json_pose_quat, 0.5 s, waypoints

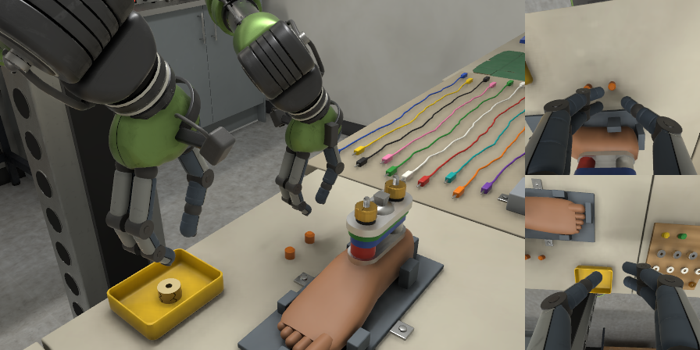R 529 -265 192, 0 0 -100, 15 -99 0, 28, tips 0 -23 146, 12 22 147, -12 23 146. L 482 30 78, -1 -4 -100, 20 98 -4, 23, tips 0 21 146, 12 -20 147, -12 -20 147. Base. Camera 865 -500 464, -60 65 -47, 75 66 -4
{"right": {"position": [0.529, -0.265, 0.192], "rotation": [0.001, 0.997, 0.076, 0.000], "gripper": 0.028, "thumb": [0.000, -0.023, 0.146], "index": [0.012, 0.022, 0.147], "middle": [-0.012, 0.023, 0.146]}, "left": {"position": [0.482, 0.030, 0.078], "rotation": [0.001, -0.100, -0.995, 0.018], "gripper": 0.023, "thumb": [0.000, 0.021, 0.146], "index": [0.012, -0.020, 0.147], "middle": [-0.012, -0.020, 0.147]}, "base": [0.000, 0.000, 0.000]}

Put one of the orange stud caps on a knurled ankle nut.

{"right": {"position": [0.528, -0.265, 0.192], "thumb": [0.000, -0.023, 0.145], "middle": [-0.012, 0.022, 0.147]}, "left": {"position": [0.484, 0.029, 0.018], "rotation": [0.000, -0.100, -0.995, 0.019], "gripper": 0.024}}
